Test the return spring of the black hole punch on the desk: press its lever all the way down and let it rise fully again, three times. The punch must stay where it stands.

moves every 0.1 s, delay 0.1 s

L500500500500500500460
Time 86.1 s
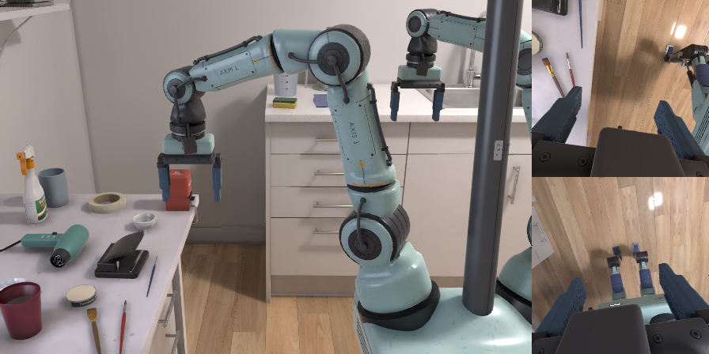C522 R593586569500600500600500498094e632543507 L461607494500600500600500498094e530531468

L495502504500500501460
L488504511500500502460
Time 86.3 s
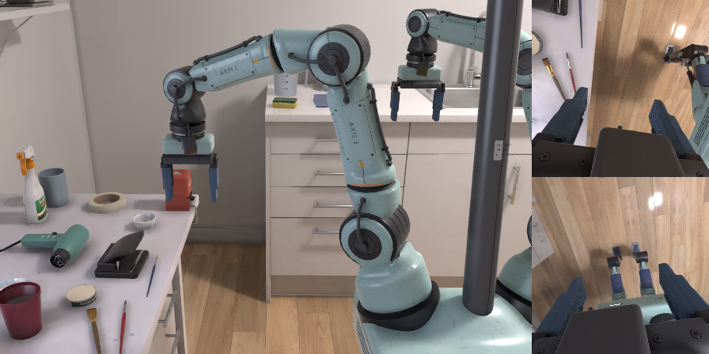C522 R593586569500600500600500498094e632543507 L461607494500600500600500498064e530531468

L476509522500500503460
L465515532500500505460
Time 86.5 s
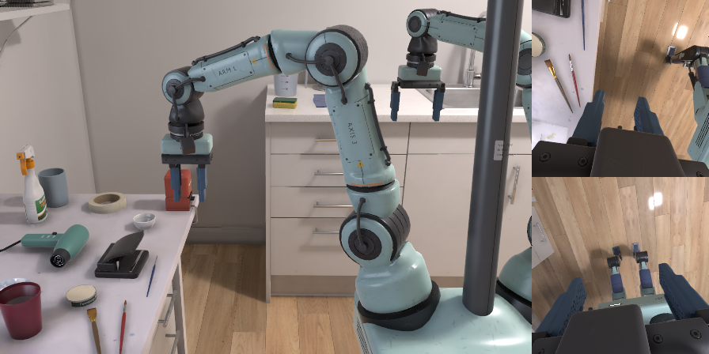C522 R593585569500600500600500498094e632543507 L459608495499600500600501498026e529531469

L457520539500500506500
L453523542500500507500
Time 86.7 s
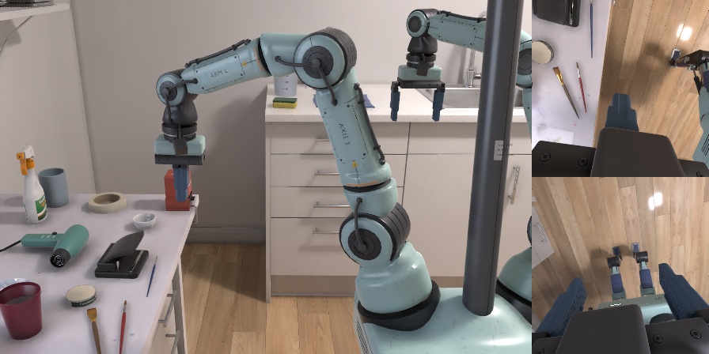C522 R593586569500600500600500498094e632543507 L454610500496600500600504498000e524533472

L453527543500500507500
L454530541500500507500
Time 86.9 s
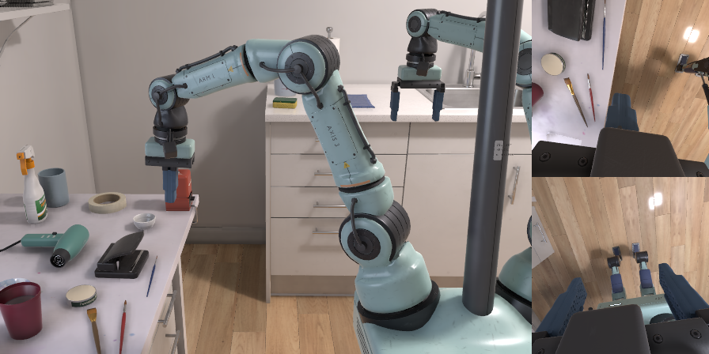C522 R593586569500600500600500498094e632543507 L446614507493600500600507498000e518536476

L456534540500500507500
L457537539500500507500
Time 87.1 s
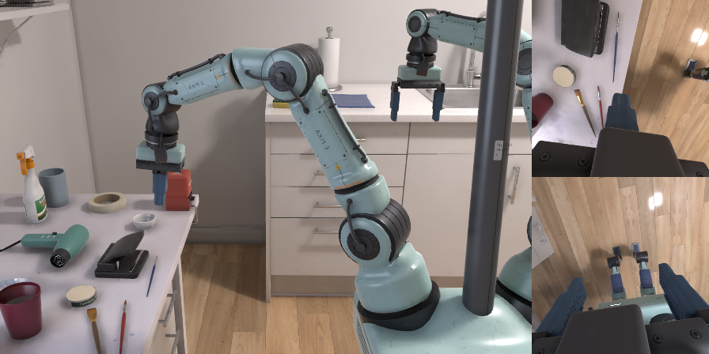C522 R593586569500600500600500498094e632543507 L439619514489599499599511498000e511540481

L461539535500500507500
L465538531500500507500
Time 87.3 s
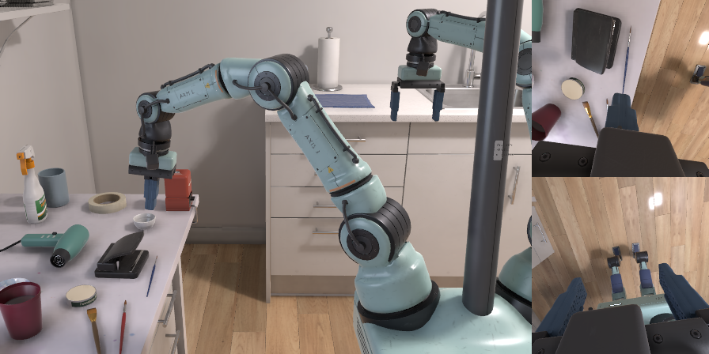C522 R593586569500600500600500498094e632543507 L432625520486599499599514498000e505545485

L473534524
L480527518501500504500
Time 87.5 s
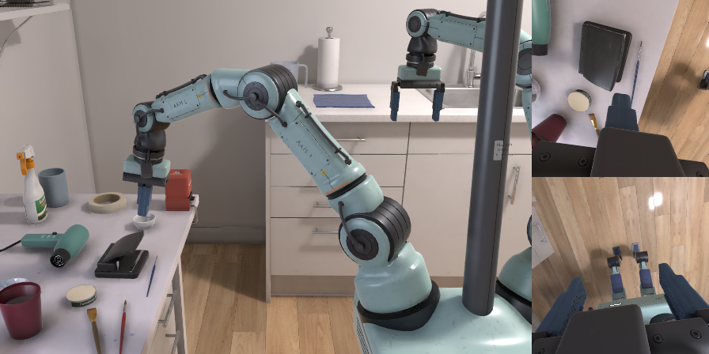C522 R593586569500600500600500498094e632543507 L427630524483599499599517498000e500551490

L487519511501500503500
hold
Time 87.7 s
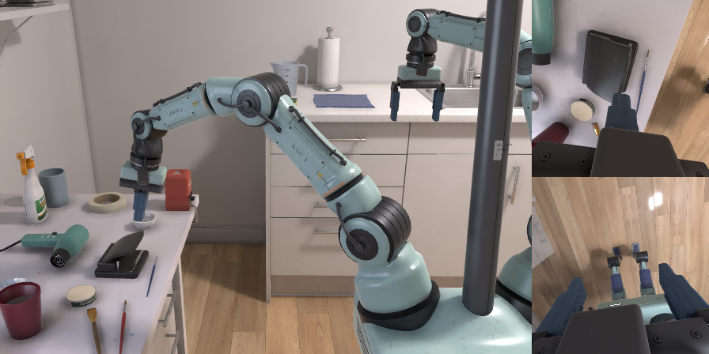C522 R593586569500600500600500498094e632543507 L423635528481598499598519498000e497555492

hold
hold
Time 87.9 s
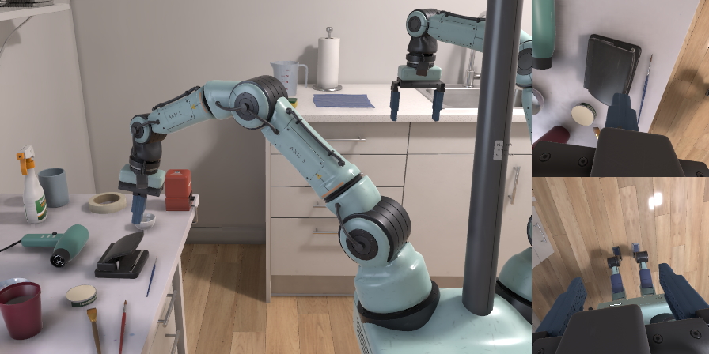C522 R593586569500600500600500498094e632543507 L422637529480598500598520499000e496556493

hold
L494504502
L489510503
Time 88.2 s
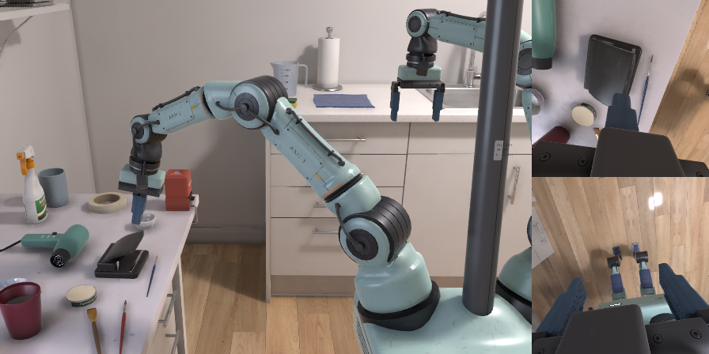C522 R593586569500600500600500498094e632543507 L422637529479598500598521499000e496556493

L485522504
L486531503
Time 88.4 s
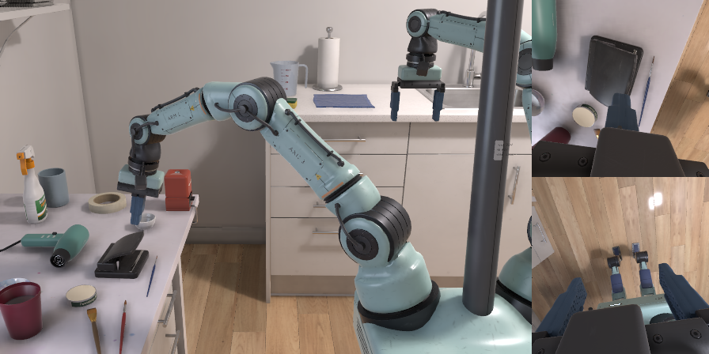C522 R593586569500600500600500498094e632543507 L420638529479598500598521499000e495558494

L490533502
L495530501
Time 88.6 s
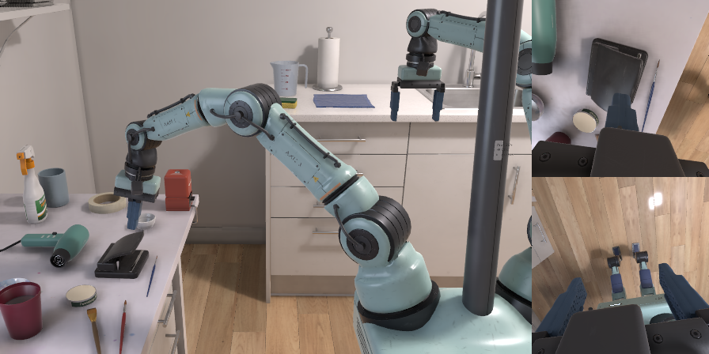C522 R593586569500600500600500498094e632543507 L419641530479598500598521499000e492561495

L500525500
L503523500
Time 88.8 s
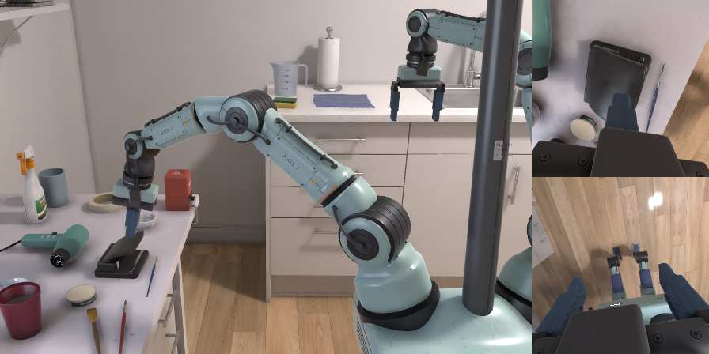C522 R593586569500600500600500498094e632543507 L417647530479598500598521499000e491564496

L504520500
L504522500
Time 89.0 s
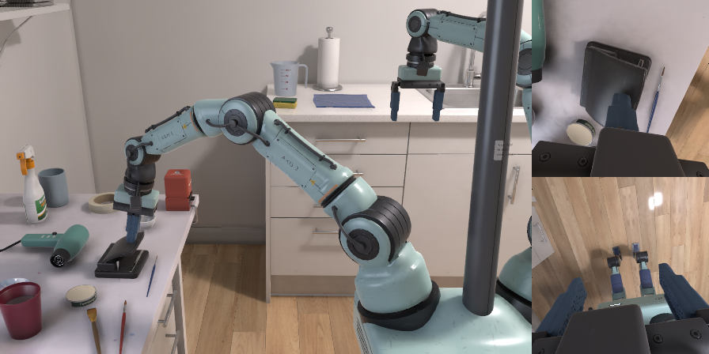C522 R593585569500600500600500498094e632543507 L417650530479598500598521499000e490565497

L503522500
L502522500
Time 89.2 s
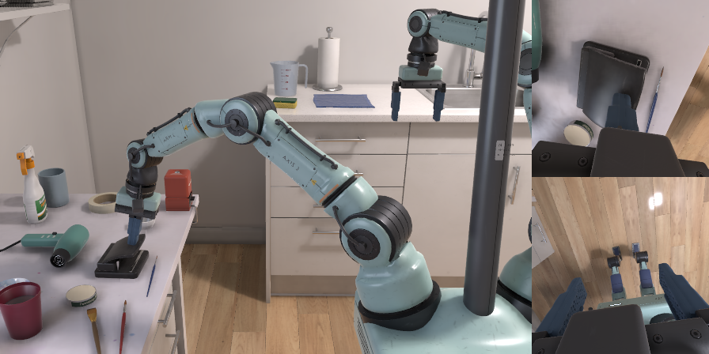C522 R593585569500600500600500498094e632543507 L418652530479598500598521499000e490565497

L501523500
L500523500
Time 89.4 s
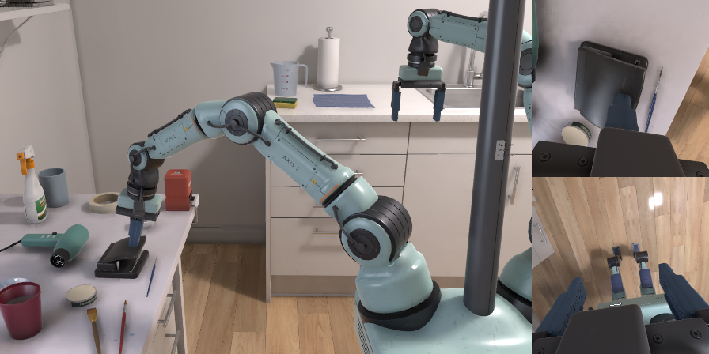C522 R593585569500600500600500498094e632543507 L418653530478598500598522499000e490565497

L500523500
L499523500
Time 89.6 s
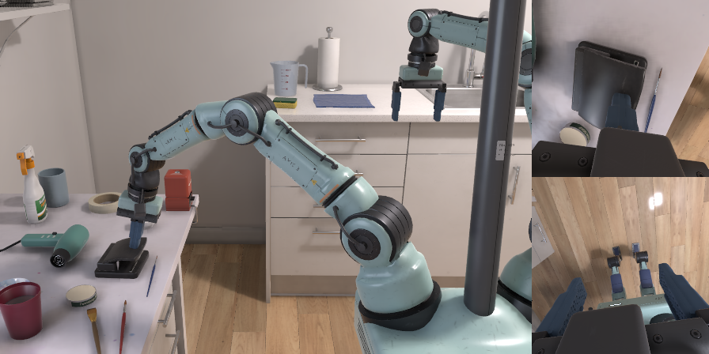C522 R593585569500600500600500498094e632543507 L419654530478598500598522499000e490566497

hold
hold
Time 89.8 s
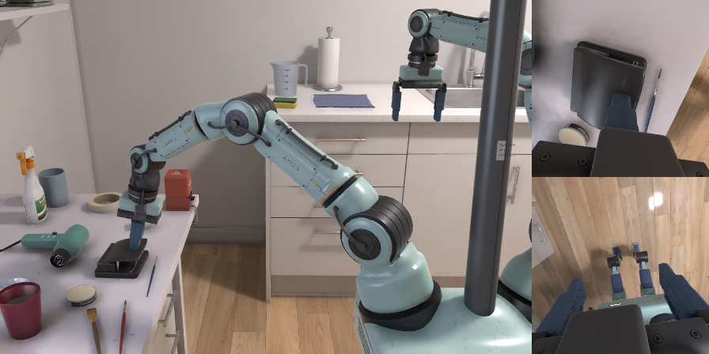C522 R594585569500600500600500498094e632543507 L419655530478598501598522499000e490566497

hold
L499523500
L499522500
L498516500
L498508500
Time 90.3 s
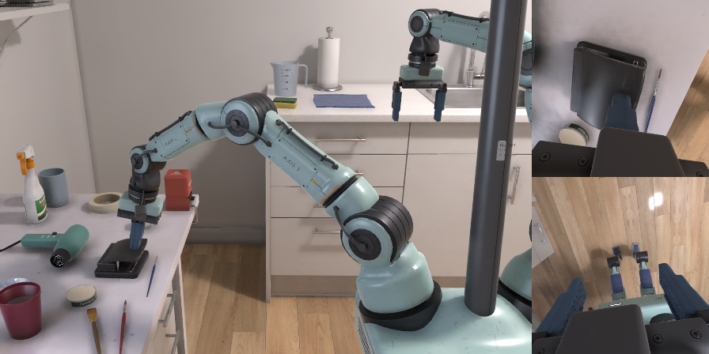C522 R594585569500600500600500498094e632543507 L419655530478598501598522499000e490566497

L495496500
L493485500
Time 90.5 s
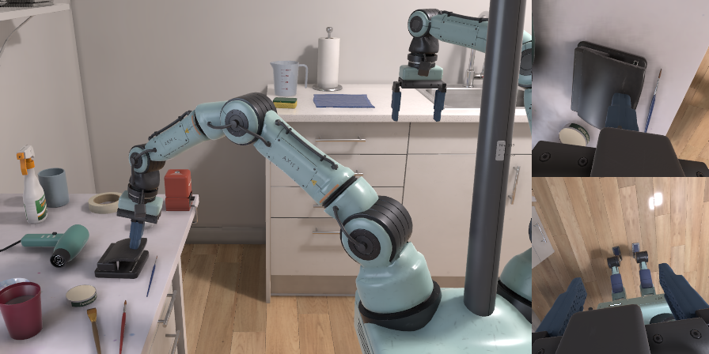C522 R593586569500600500600500498094e632543507 L419654530478598501598522499000e490566497

L494481500
L496481500
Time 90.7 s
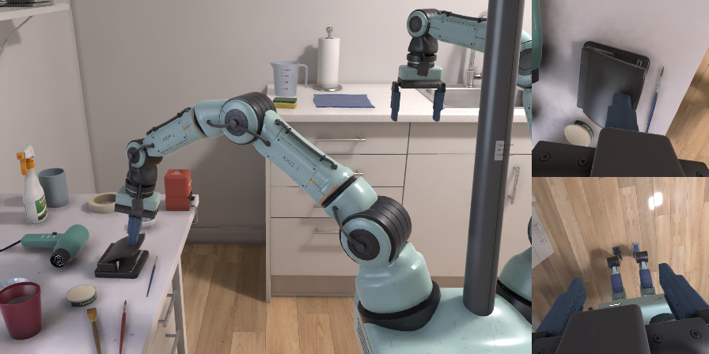C522 R593586569500600500600500498094e632543507 L417651530479598500598521499000e490565497

L499486500
L499491500
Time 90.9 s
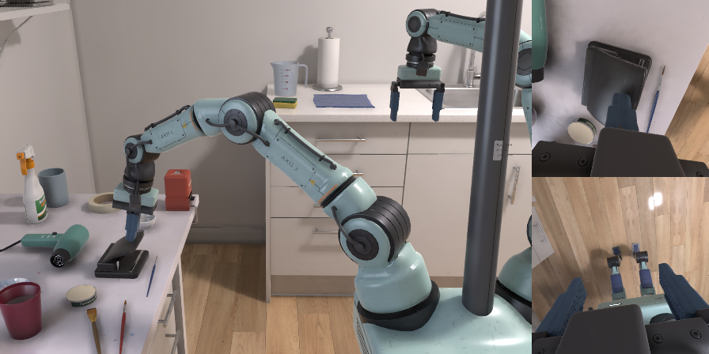C522 R593586569500600500600500498094e632543507 L417648530480598500598520499000e490565497

L500503500
L500513500
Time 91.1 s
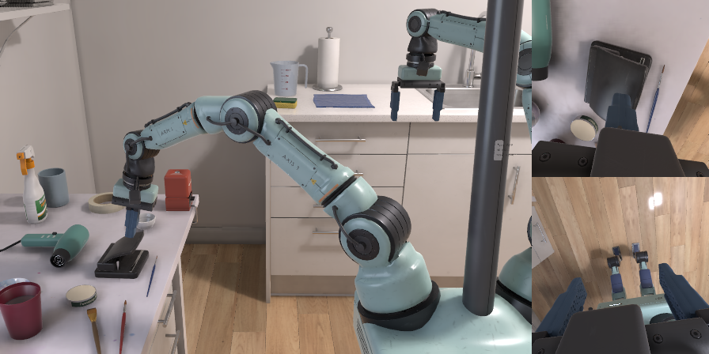C522 R593585569500600500600500498094e632543507 L417647530479598500598521499000e491564496

L502520500
L504521499
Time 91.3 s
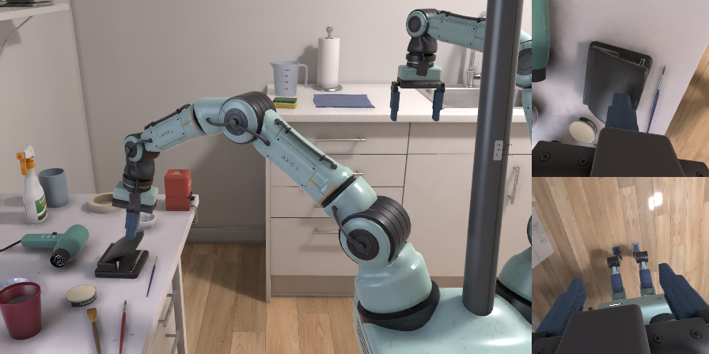C522 R593585569500600500600500498094e632543507 L417649530479598500598521499000e491565497

L504520500
L504522500
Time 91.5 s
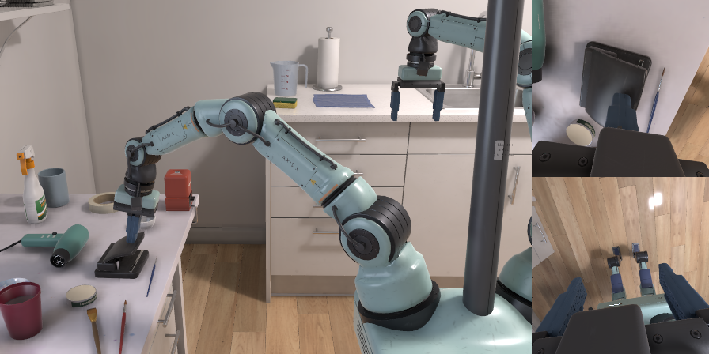C522 R593585569500600500600500498094e632543507 L417650530479598500598521499000e490565497

L503523500
L502524500
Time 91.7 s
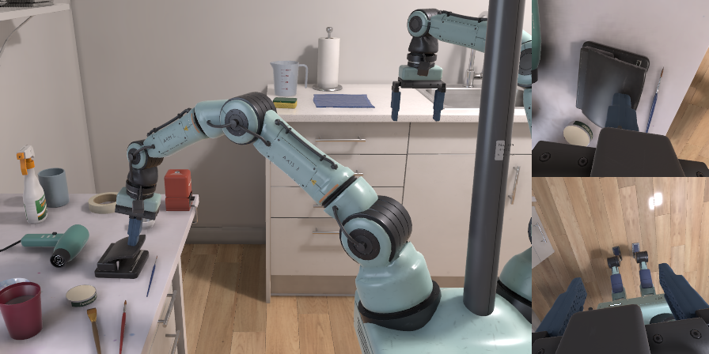C522 R593585569500600500600500498094e632543507 L418653530479598500598521499000e490565497

L501524500
L501525500
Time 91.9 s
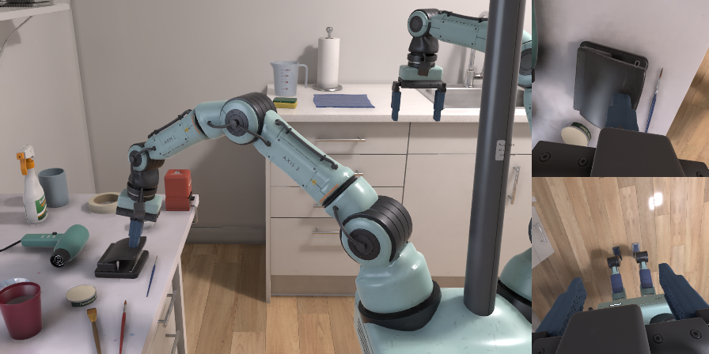C522 R593585569500600500600500498094e632543507 L418654530478598500598522499000e490565497

L500525500
L499525500
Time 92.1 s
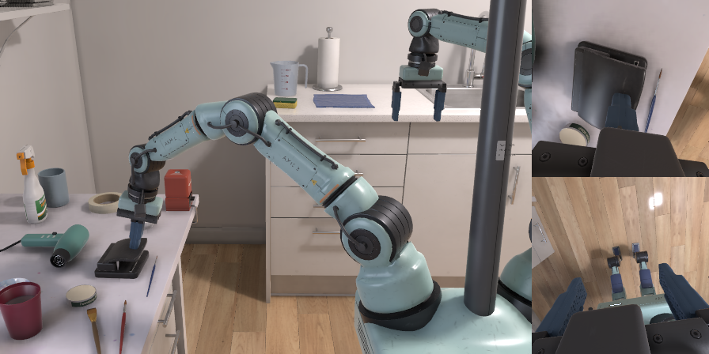C522 R593585569500600500600500498094e632543507 L419654530478598500598522499000e490566497

hold
L499523500
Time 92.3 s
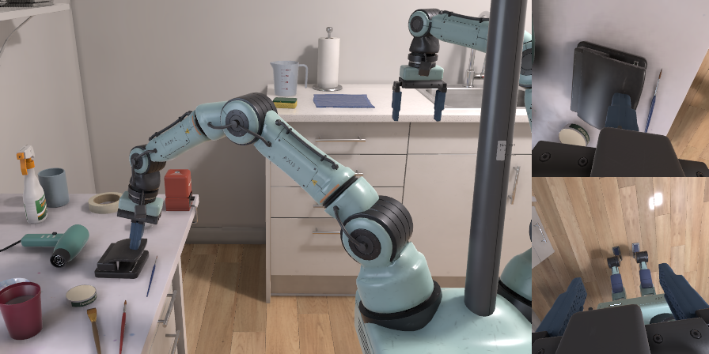C522 R594585569500600500600500498094e632543507 L419655530478598501598522499000e490566497

L499516500
L498508500
L495496500
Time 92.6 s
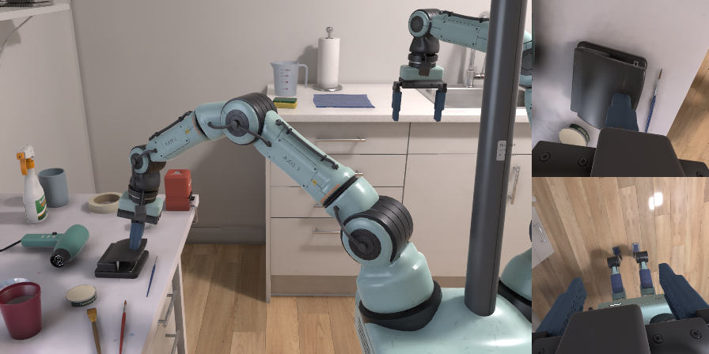C522 R594585569500600500600500498094e632543507 L419655530478598501598522499000e490566497

L493485500
L494481500
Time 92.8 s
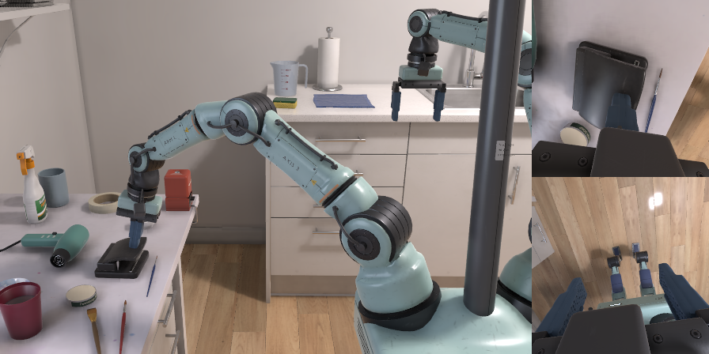C522 R593586569500600500600500498094e632543507 L418653530478598500598522499000e490565497

L496481500
L499486500
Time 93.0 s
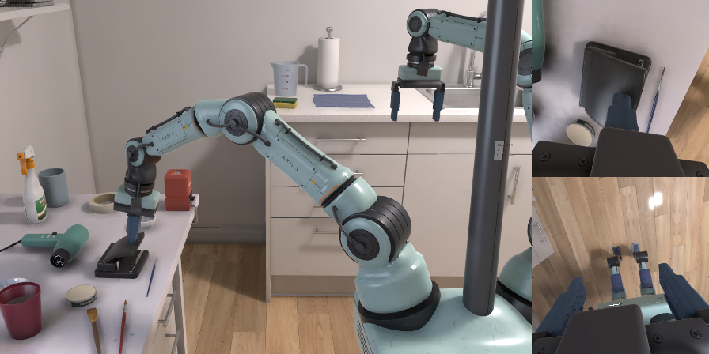C522 R593586569500600500600500498094e632543507 L417651530479598500598521499000e490565497

L500491500
L501503500
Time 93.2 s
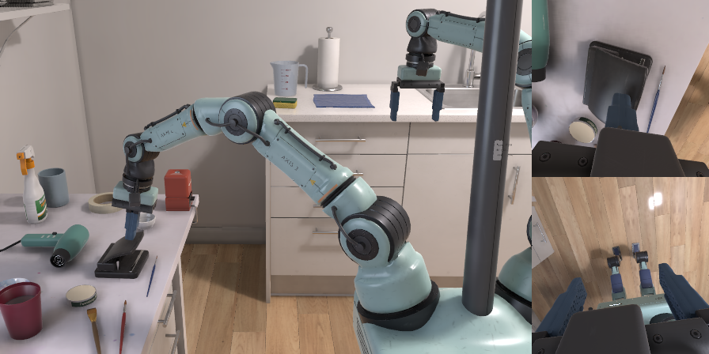C522 R593585569500600500600500498094e632543507 L417647530479598500598521499000e491564496

L501514500
L502520500
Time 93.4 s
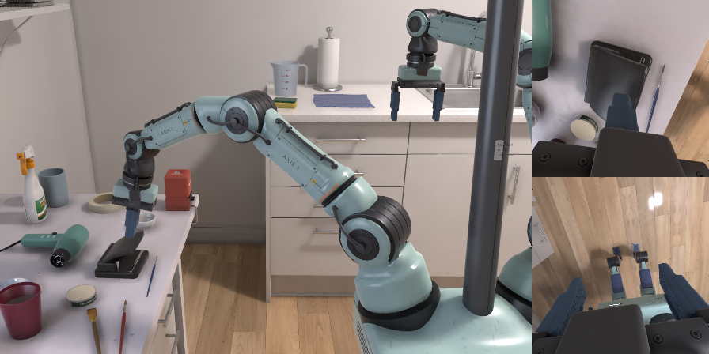C522 R593585569500600500600500498094e632543507 L417647530479598500598521499000e491564496

L503521500
L503520500
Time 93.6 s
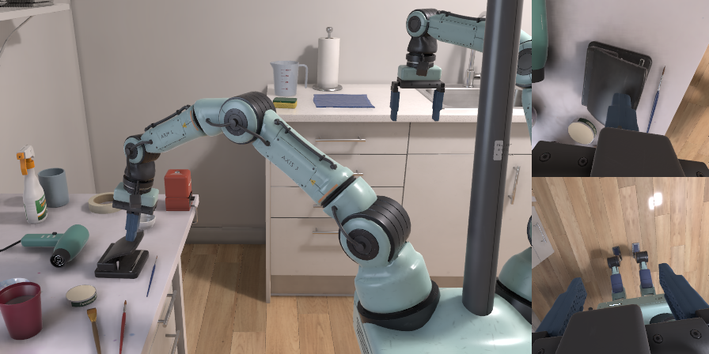C522 R593585569500600500600500498094e632543507 L417650530479598500598521499000e490565497

L503522500
L503523500
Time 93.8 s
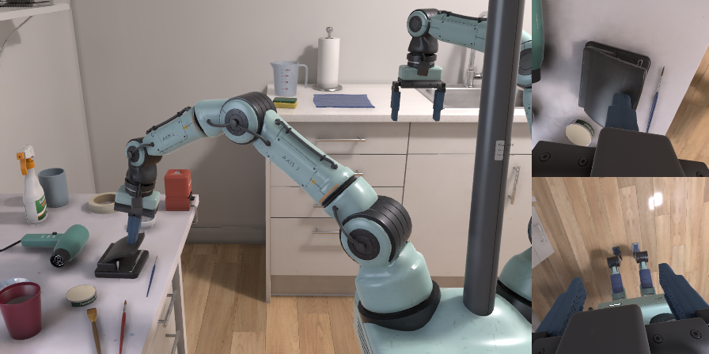C522 R593585569500600500600500498094e632543507 L418651530479598500598521499000e490565497

L502524500
L501524500
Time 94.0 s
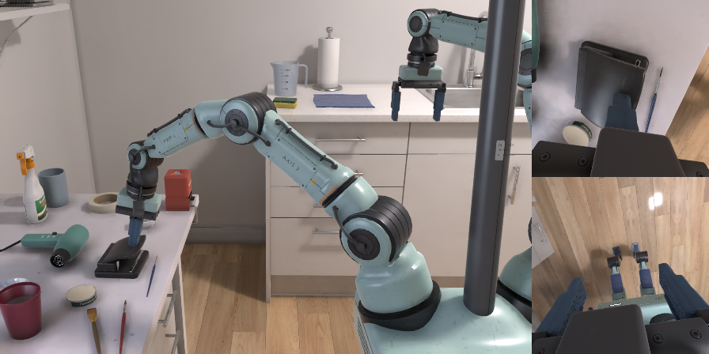C522 R593585569500600500600500498094e632543507 L418653530479598500598521499000e490565497

L500525500
L499525500
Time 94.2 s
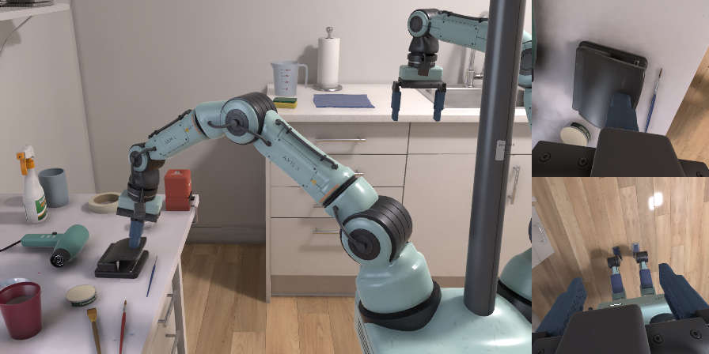C522 R593585569500600500600500498094e632543507 L419654530478598500598522499000e490565497

L498525500499500499500
hold
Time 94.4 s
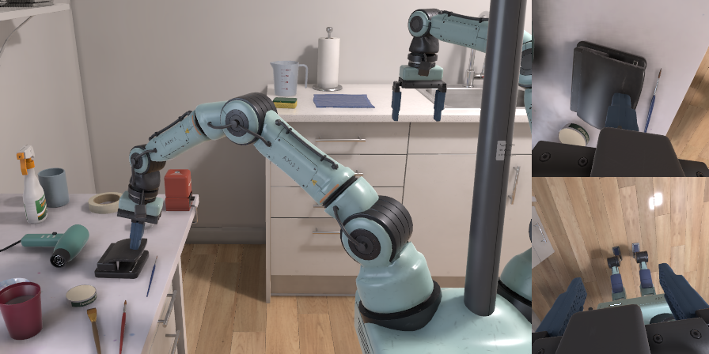C522 R594585569500600500600500498094e632543507 L419655530478598501598522499000e490566497

hold
hold
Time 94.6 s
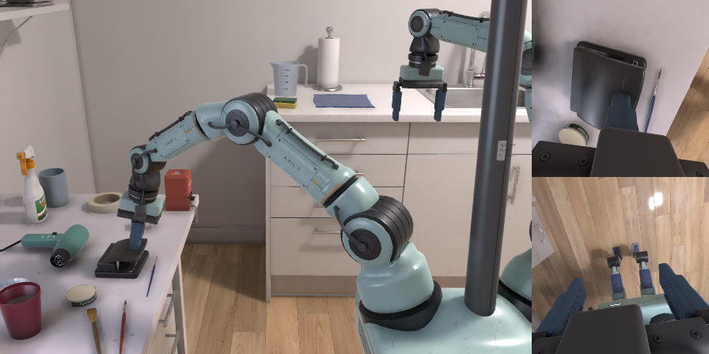C522 R594585569500600500600500498094e632543507 L419655530478598501598522499000e490566497

L498516500
L497508500
L495496500
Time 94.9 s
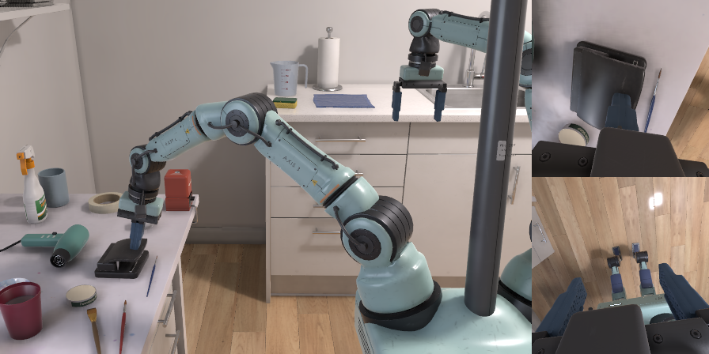C522 R594586569500600500600500498094e632543507 L419655530478598501598522499000e490566497

L492485500
L493481500
